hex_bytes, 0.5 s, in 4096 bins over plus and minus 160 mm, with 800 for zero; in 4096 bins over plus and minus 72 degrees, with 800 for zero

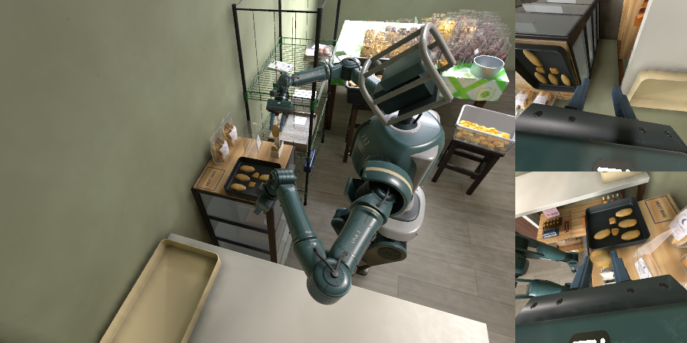R 16 824 995, -24 65 -72, -95 0 31, 33. L -55 826 581, -36 91 21, -50 0 -87, 42. Base. Camera 1874, -6 74 67, 100 8 0

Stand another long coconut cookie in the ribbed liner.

6327F09A67FB7BA814B5B8008008008008008009EE800800800
